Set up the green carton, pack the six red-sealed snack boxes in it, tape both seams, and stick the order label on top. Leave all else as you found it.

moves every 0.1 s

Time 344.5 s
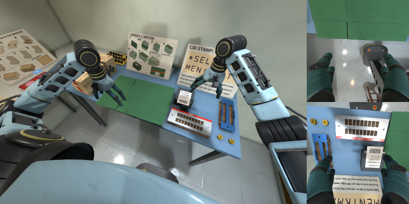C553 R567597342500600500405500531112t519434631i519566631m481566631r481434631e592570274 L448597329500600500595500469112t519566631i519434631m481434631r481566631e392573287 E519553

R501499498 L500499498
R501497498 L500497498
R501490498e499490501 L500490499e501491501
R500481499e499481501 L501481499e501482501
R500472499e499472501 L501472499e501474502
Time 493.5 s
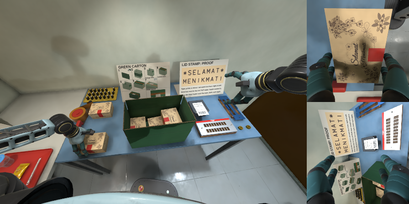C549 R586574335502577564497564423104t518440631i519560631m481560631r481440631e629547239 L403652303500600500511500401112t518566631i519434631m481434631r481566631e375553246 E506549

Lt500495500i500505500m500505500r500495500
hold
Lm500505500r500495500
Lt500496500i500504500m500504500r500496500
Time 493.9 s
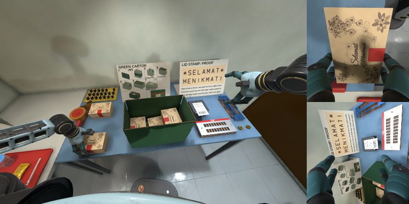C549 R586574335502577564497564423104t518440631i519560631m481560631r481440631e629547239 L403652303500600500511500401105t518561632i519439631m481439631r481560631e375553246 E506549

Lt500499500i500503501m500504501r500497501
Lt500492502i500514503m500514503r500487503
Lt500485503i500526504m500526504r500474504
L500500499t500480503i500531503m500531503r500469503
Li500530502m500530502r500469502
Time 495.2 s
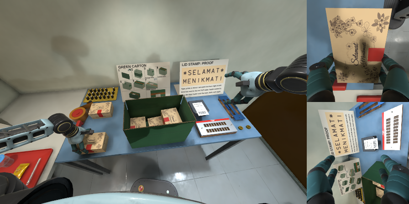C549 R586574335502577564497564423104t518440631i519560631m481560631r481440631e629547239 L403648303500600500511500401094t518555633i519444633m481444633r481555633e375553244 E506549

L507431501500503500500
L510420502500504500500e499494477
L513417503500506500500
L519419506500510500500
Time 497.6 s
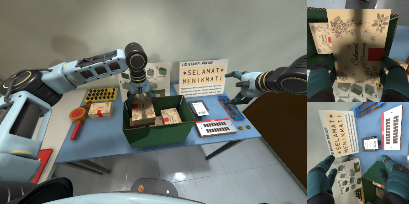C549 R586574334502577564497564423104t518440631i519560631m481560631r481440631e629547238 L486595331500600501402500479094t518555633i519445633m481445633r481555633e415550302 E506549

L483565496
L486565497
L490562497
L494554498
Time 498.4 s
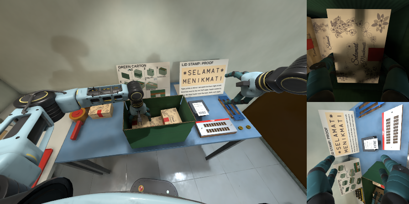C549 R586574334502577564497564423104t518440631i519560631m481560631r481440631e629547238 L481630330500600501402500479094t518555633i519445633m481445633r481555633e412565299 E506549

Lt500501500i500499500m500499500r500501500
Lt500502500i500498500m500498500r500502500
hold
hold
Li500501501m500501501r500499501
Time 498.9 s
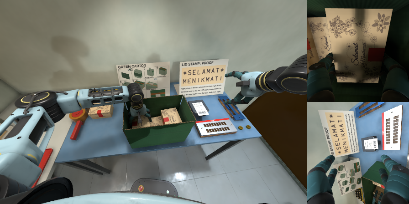C549 R586573334502577564497564424104t518440631i519560631m481560631r481440631e629547238 L481632331501600501402501479102t518559632i519441632m481441632r481559632e412565299 E506549

Lt500499501i500502501
Lm500502501r500498501
Lt500498501
Li500503501m500503501
Lr500497501
hold
L499494499i500504501m500503501
L500482499t500497501i500504502m500504501r500497501
L504474499t500496501i500508502m500508502r500492502
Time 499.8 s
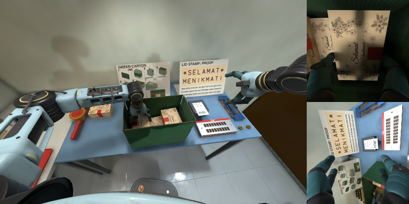C549 R586573334502577564497564423104t518440631i519560631m481560631r481440631e629547238 L481629331501600501402501479099t518558633i519442633m481442633r481558633e411564299 E506549

L511473499t500488502i500520503m500521503r500480503
L520480499t500481501i500531501m500531501r500468501
L529489500t500484501i500527500m500527500
L534495501t500487499i500521497m500520497r500478497
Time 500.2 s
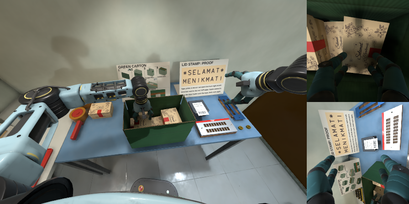C549 R586573334502577564497564424104t518440631i519560631m481560631r481440631e629547238 L488623331500600500402500479054t518540635i519470635m481470635r481530635e416562302 E506549

L536498501t500481495i500526489m500526489r500473489
L536499501t500510497i500507497m500507497r500493497
L535500500t500503497i500502498m500503498r500498498
L529504500t500495499i500497501m500498501r500503501
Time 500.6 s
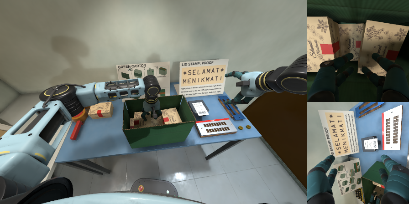C549 R586573334502577564497564423104t518440631i519560631m481560631r481440631e629547238 L500623332500600500402500479042t518539631i519481631m481482630r481518630e426563305 E506549

L521511500t500489499m500499501r500501501e522502504
L511518499t500488500
L503522499t500488500
L492520498t500496499i500507498m500507498r500493498
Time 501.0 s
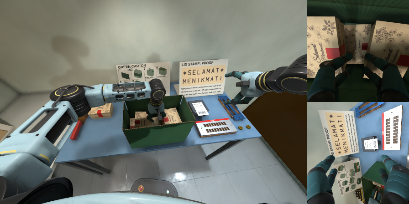C549 R586574334502577564497564424104t518440631i519560631m481560631r481440631e628547238 L504628332500600500402500479023t518521630i519481631m481482631r481517631e432564306 E506549

L481515496t500492498i500518494m500517494r500483494
L471512495t500488495i500526488m500526488r500477489
L466510495r500482491
L469508496t500500502i500507497m500510496r500494498
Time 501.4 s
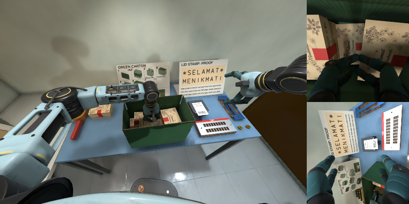C549 R585574335502577564497564424104t518440631i519560631m481560631r481440631e628547239 L497629331501600501402501479000t518506623i519496626m481491628r481501624e425565305 E506549

L478507496t500506505i500501500m500506498r500502502
Lt500510506i500498501m500503499r500507504
Lt500512507i500502502m500507499r500504505
L502510500i500502501m500505499r500505505
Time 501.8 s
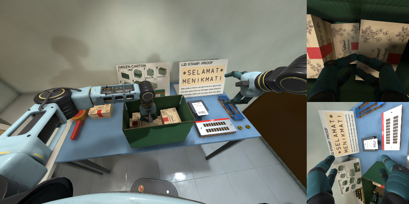C549 R585574335502576564497564424104t518440631i519560631m481560631r481440631e628547239 L494628331501600501402501479000t518505624i519493628m481490630r481501624e421565304 E506549

L516510502t500513507i500501502m500504500r500506506
L528510503
L534509504i500492501m500495500r500514505
L535508505
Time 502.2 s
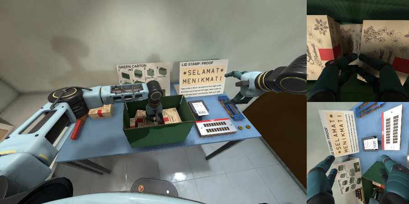C549 R586574335502577564497564424104t518440631i519560631m481560631r481440631e629547239 L503629332500600500402500479003t518510627i519490630m481489630r481505628e430566306 E506549

L531507504i500492501m500494500r500512503
L526504504i500495501
L524501503r500506502
L520500501i500495501m500497501r500504501
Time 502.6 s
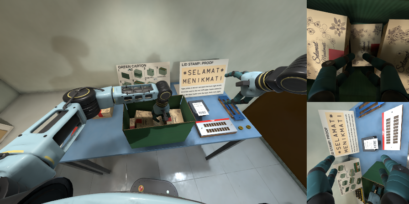C549 R586573334502577564497564423104t518440631i519560631m481560631r481440631e629547238 L512631333500600500402500479014t518518631i519487630m481484630r481515631e440567306 E506549

Li500495502
L496500499500500500500i500492502
Li500490503
Li500489503m500497501r500501500
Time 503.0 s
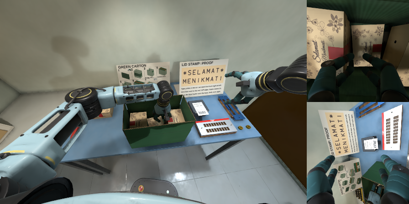C549 R586574335502577564497564424104t518440631i519560631m481560631r481440631e629547239 L513631333501600500402500479018t518518631i519483631m481483631r481517631e441567306 E506549

Li500492502m500499500
hold
L500500499i500494501
L504501500
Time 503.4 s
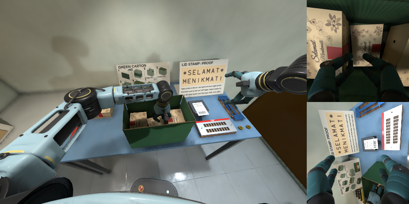C549 R586573334502577564497564424104t518440631i519560631m481560631r481440631e629547238 L512631333501600500402501479020t518518631i519481631m481482631r481518631e441567306 E506549

L508501501
L507501501501500501500
hold
hold
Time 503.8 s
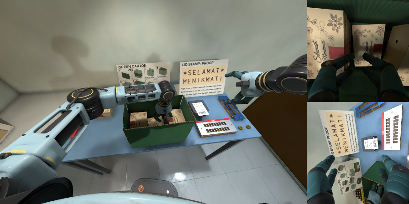C549 R586573335502576564497564424104t518440631i519560631m481560631r481440631e629547239 L514631334500600500402500480016t518518631i519486630m481483631r481518631e443567307 E506549

L502501500i500489503
Li500488503m500498501
hold
L500490500i500487503
L499476500i500486503m500497501
L496456501i500486503m500498500
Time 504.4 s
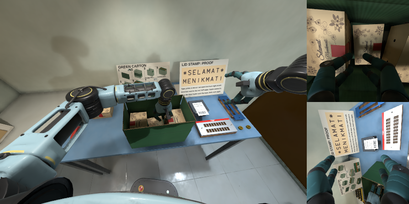C549 R586574335502577564497564423104t518440631i519560631m481560631r481440631e629547238 L514627334500600501402500480024t518518631i519478632m481482631r481518631e443566306 E506549

L493440501m500499500
L488431502500498500500i500501500m500501499e490469504
L483428503499497500500t500504501i500504499m500497500r500504500e489467503
L474435507499494500500t500505500i500504498m500495500r500505500e485469502
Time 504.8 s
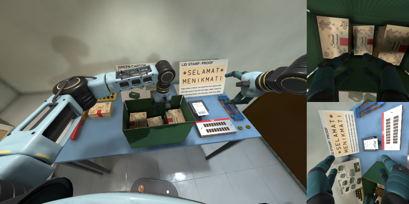C549 R585574334502576564497564424104t518440631i519560631m481560631r481440631e629547238 L510605335500600501403501477028t518520631i519475632m481481631r481519631e439558308 E506549

L464446510499490501500t500503500i500504498m500497500r500503500
L450462513500484501500t500512500i500492499m500488500r500512500
L438477516500478500500t500504500i500498500m500497500r500504500
L427488518500474500500t500513500i500487500m500487500r500513500
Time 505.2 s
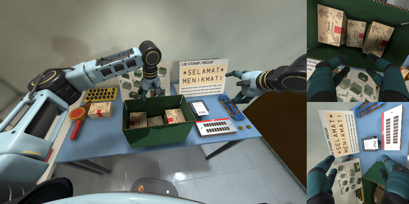C549 R585573334502577564497564423104t518440631i519560631m481560631r481440631e628547238 L495593339500600501408501460039t518528631i519473631m481473631r481527631e428551307 E506549

L421495519499471500500t500506500i500495500m500495500r500505500
L419498519499470501500t500513500i500487500m500486500r500513500e449499481
L419499519500470501500i500494500m500493500r500507500
L419500519500470501500t500511500i500487500m500487500r500513500
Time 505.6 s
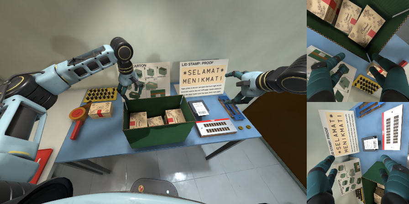C549 R586573334502577564497564424104t518440631i519560631m481560631r481440631e629547238 L469592346500600500427500432061t518540631i519463631m481462631r481538631e411552300 E506549

L419501519500470501500t500510500i500491500
L421506519500471501500t500511500i500486500m500487500r500513500
L423512519500472501500t500519500i500478500m500479500r500522500
L426521518500473501500t500518500i500479500m500479500r500521500
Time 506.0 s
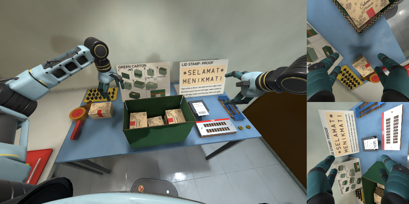C549 R586574334502577564497564424104t518440631i519560631m481560631r481440631e629547238 L444595352500600500452500412096t518557632i519445632m481445632r481555632e400553292 E506549

L429529517500473501500i500485499e481506483
L431536516501474501500m500493499r500507499e484506485
L433541516501475500500
L433544516501476500500
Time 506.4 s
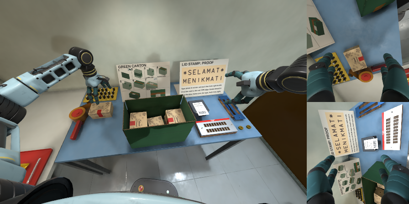C549 R586573334502577564497564423104t518440631i519560631m481560631r481440631e629547238 L421606358500600499480500402112t518566631i519434631m481434631r481566631e394555287 E506549

L434546516501476501500
L434547516501476501500
L435547516501476501500
L450536511501481501500
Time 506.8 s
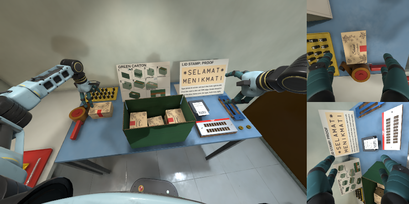C549 R586573334502577564497564424104t518440631i519560631m481560631r481440631e629547238 L399622363501600499508499400112t518566631i519434631m481434631r481566631e394559287 E506549

L470521506
hold
hold
hold
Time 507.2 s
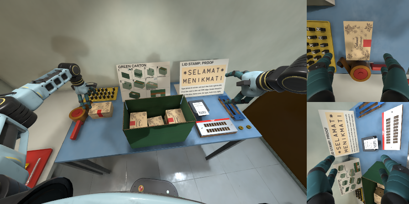C549 R586573334502577564497564424104t518440631i519560631m481560631r481440631e629547238 L394625364500600500514500401112t518566631i519434631m481434631r481566631e396561288 E506549

hold
L500517499
L500533499
L500545498
